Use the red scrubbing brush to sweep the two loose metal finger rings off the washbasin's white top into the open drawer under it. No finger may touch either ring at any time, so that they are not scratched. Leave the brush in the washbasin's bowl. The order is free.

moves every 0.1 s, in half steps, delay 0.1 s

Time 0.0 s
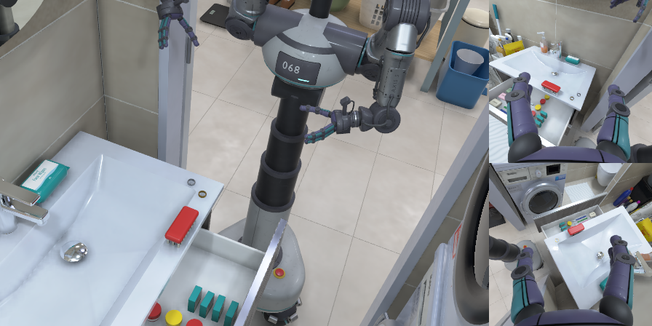C544 R483657505534569436430474434083t500450596i508549597m492549597e523613532 L558676469402522498497493600083t500550596i508451597m492451597e600617494

hold
R500502500502500500500
R497512492508504499500
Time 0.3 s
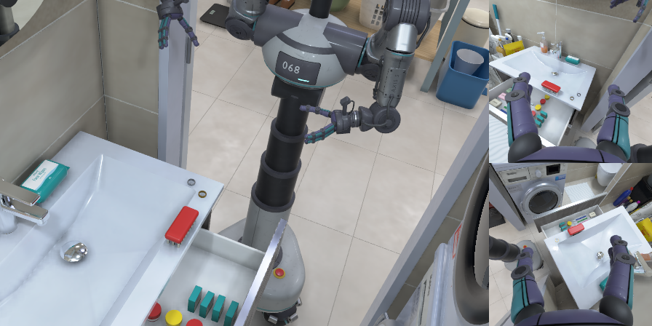C544 R483657505534570437430474434083t500450596i508549597m492549597e522613532 L558676469402522498497493600083t500550596i508451597m492451597e600617493

R491530483518510499500e494506487
R483552474530516499500e489510484
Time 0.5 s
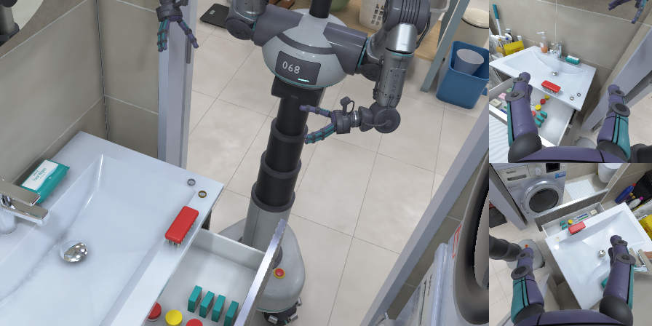C544 R482660504533573440427479435083t500450596i508549597m492549597e522614530 L558676469402522498497493600083t500550596i508451597m492451597e600617493

R480570465538522499500e485516474
R478586455543528503500e484522466
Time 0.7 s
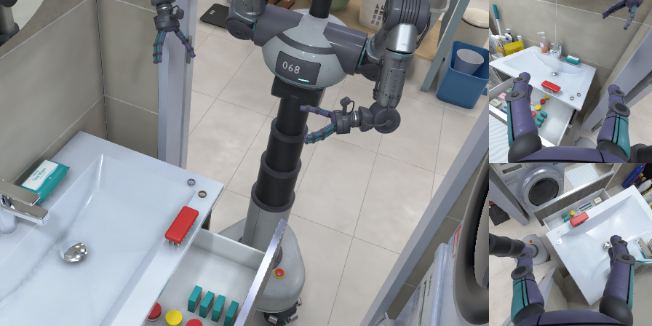C544 R480668500529581449422489438083t500450596i508549597m492549597e520616527 L558676469402522498497493600083t500550596i508451597m492451597e600617493

R479598449544534507500e483528460
R484606442539538512500e483534458
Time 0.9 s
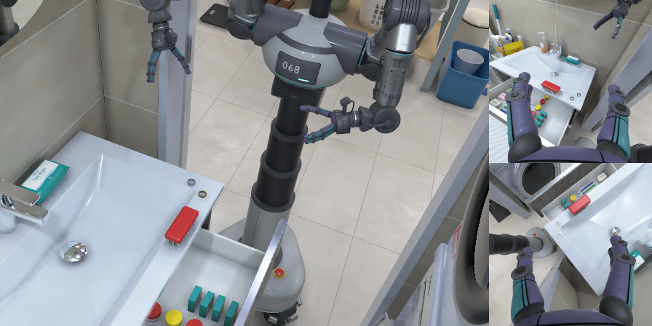C544 R477679495521590461415497448083t500450596i508549597m492549597e518619523 L558676469402522498497493600083t500550596i508451597m492451597e600617493

R493612434531540517500e483538458
R503612426522544519500e483542458
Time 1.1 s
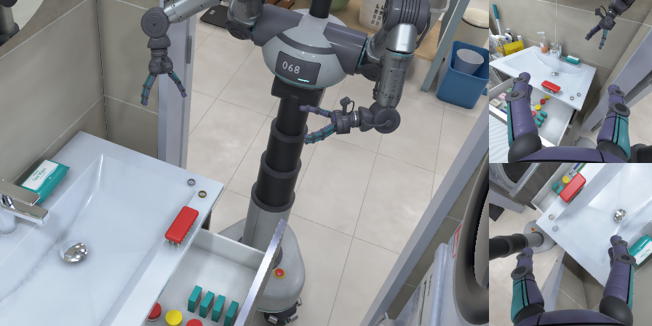C544 R476692487511595471408498461083t500450596i508549597m492549597e516623518 L558676469402522498497493600083t500550596i508451597m492451597e600617493

R515608422509546517500e485546460
R529600420494546513500e485548462
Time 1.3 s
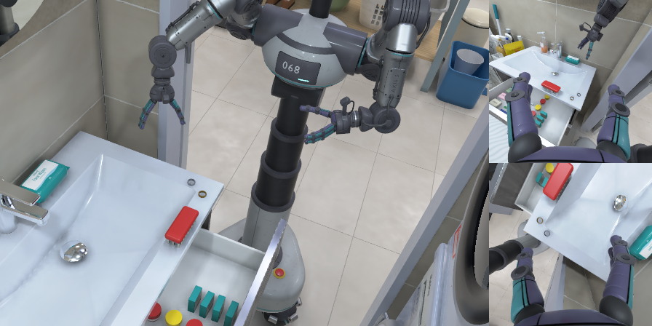C544 R477704479500597474403494477083t500450596i508549597m492549597e514628514 L558676469402522498497493600083t500550596i508451597m492451597e600617493

R541588420483546509500e488546468
R550574424476546504500e489544473
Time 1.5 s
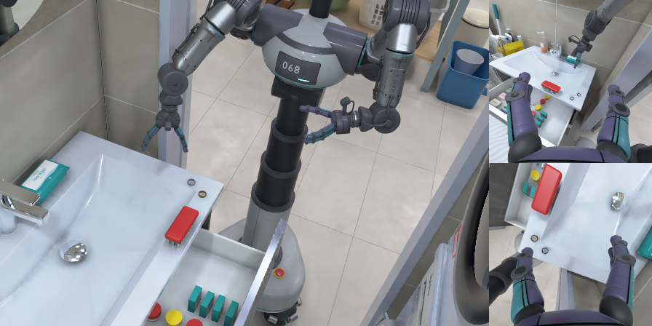C544 R482715470491595470401489494083t500450596i508549597m492549597e513634510 L558676469402522498497493600083t500550596i508451597m492451597e600617493

R553558432473544499500e490542477
R553542442471540495500e491534483
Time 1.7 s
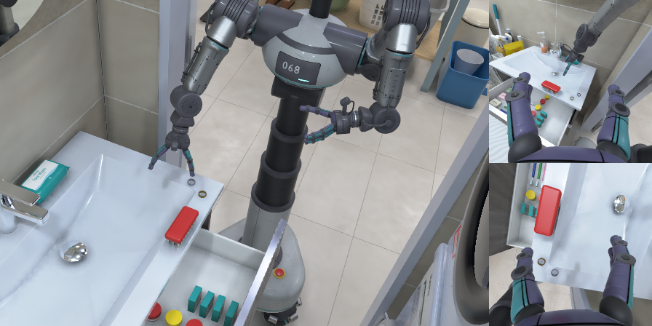C544 R488721462486592463401490512083t500450596i508549597m492549597e512638507 L558676469402522498497493600083t500550596i508451597m492451597e600617493

R546530451472536493500e492530487
R535520466478528492500e492526489
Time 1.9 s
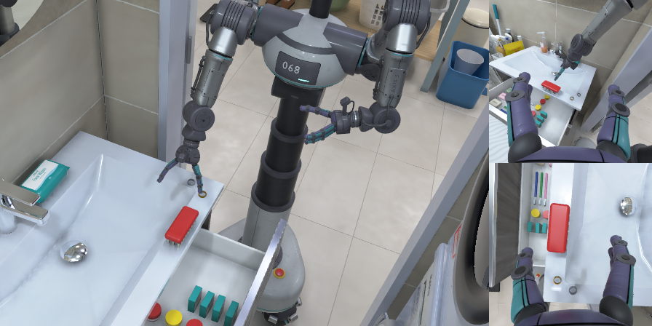C544 R493725456482588455404495527083t500450596i508549597m492549597e511642506 L558676469402522498497493600083t500550596i508451597m492451597e600617493

R524512477484520493500
R514504487489512496500
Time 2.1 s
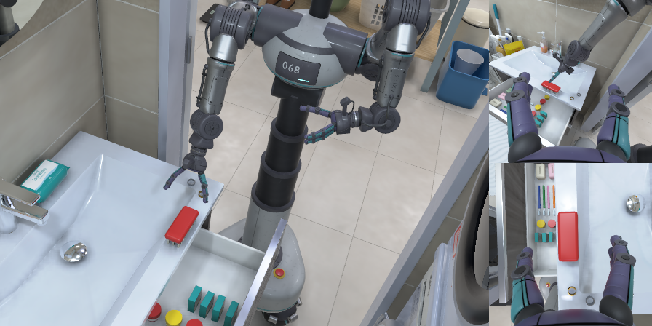C544 R496726453481585451406499535083t500450596i508549597m492549597e511644505 L558676469402522498497493600083t500550596i508451597m492451597e600617493

hold
hold
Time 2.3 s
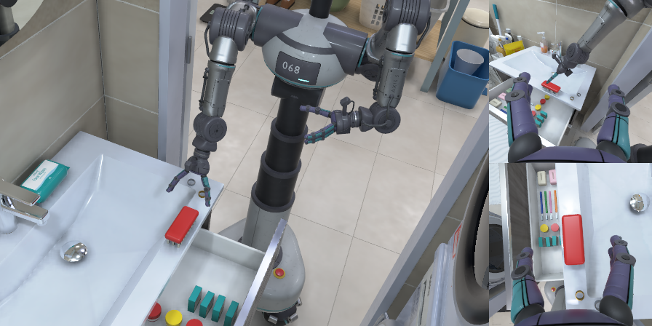C544 R496727453481584450407500537083t500450596i508549597m492549597e511644505 L558676469402522498497493600083t500550596i508451597m492451597e600617493

hold
hold
R495526493t500502500i500498500m500498500
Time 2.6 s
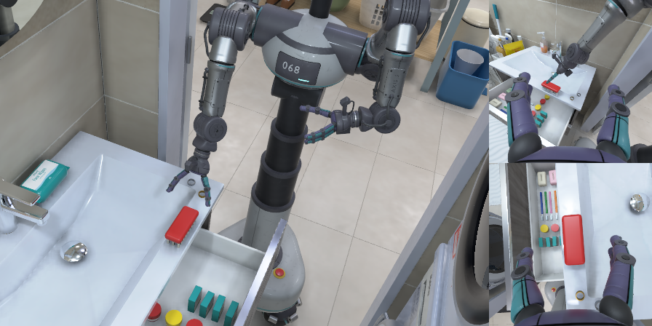C544 R496727453481584450407500537083t500450596i508549597m492549597e510644505 L558676469402522498497493600083t500550596i508451597m492451597e600617493

R490550488t500506500i500494500m500494500
R490556488502500500500t500509500i500491500m500491500
